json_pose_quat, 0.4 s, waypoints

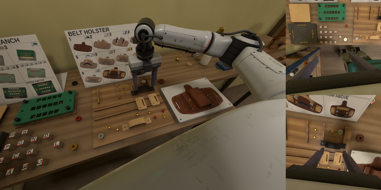R 476 -202 72, -1 -1 -100, -14 -99 1, 80. L 300 310 314, 0 0 -100, 0 -100 0, 128. Base. Head -25 52. Camera 138 -32 473, 56 -26 -79, -43 -90 0
{"right": {"position": [0.476, -0.202, 0.072], "rotation": [0.003, 0.997, -0.072, -0.003], "gripper": 0.080}, "left": {"position": [0.300, 0.310, 0.314], "rotation": [0.000, -1.000, -0.001, -0.001], "gripper": 0.128}, "base": [0.000, 0.000, 0.000], "head": [-0.443, 0.905]}

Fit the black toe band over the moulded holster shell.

{"right": {"position": [0.479, -0.200, 0.061], "rotation": [0.000, 0.997, -0.071, 0.001]}, "left": {"position": [0.300, 0.309, 0.314]}, "head": [-0.441, 0.904]}
